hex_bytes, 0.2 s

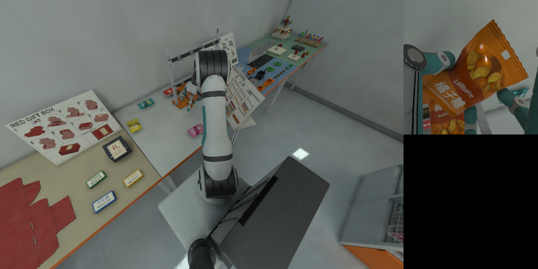R -93 652 764, -35 94 4, -89 -35 29, 71, tips 0 -43 147, 106 -35 135, 26 36 147, -26 35 147, -106 -34 135. Base. Camera 799, 0 82 57, 100 0 0

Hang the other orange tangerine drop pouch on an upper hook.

6BC7CC6B76807F8B1193380080C802800800800800800800800800800800800800800800800
